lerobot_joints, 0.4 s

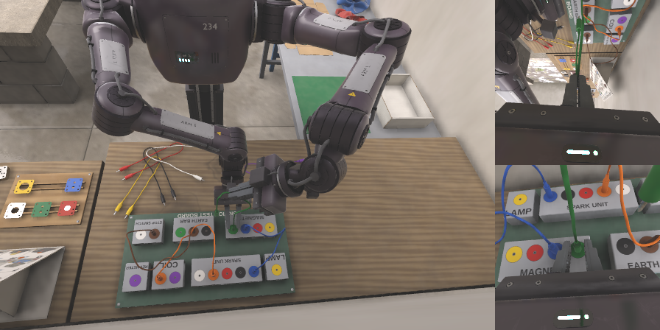R joints 86 -7 -117 83 -65 -49 2, 538 83 937, 74 -1 -67, -1 -100 0, 21. L joints 112 40 -106 83 -56 52 50, 548 77 1199, -13 -69 -71, 98 -19 0, 2. Torso joints 809. Base. Camera 769 37 1722, -49 12 -87, 9 99 9
{"right_j1.pos": 86.3, "right_j2.pos": -7.0, "right_j3.pos": -116.8, "right_j4.pos": 83.3, "right_j5.pos": -65.0, "right_j6.pos": -49.1, "right_j7.pos": 2.4, "right_grip.pos": 19, "left_j1.pos": 112.5, "left_j2.pos": 40.1, "left_j3.pos": -105.7, "left_j4.pos": 82.9, "left_j5.pos": -56.5, "left_j6.pos": 52.5, "left_j7.pos": 50.4, "left_grip.pos": 2, "t1.pos": 808.5, "forward.pos": 0.0, "left.pos": 0.0, "turn_left.pos": 0.0}

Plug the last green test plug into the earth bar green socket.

{"right_j1.pos": 93.3, "right_j2.pos": -1.8, "right_j3.pos": -111.5, "right_j4.pos": 97.0, "right_j5.pos": -77.5, "right_j6.pos": -45.8, "right_j7.pos": 12.6, "right_grip.pos": 19, "left_j1.pos": 111.1, "left_j2.pos": 39.7, "left_j3.pos": -104.2, "left_j4.pos": 84.2, "left_j5.pos": -55.5, "left_j6.pos": 50.5, "left_j7.pos": 52.2, "left_grip.pos": 0, "t1.pos": 808.5, "forward.pos": -0.1, "left.pos": 0.0, "turn_left.pos": 0.0}
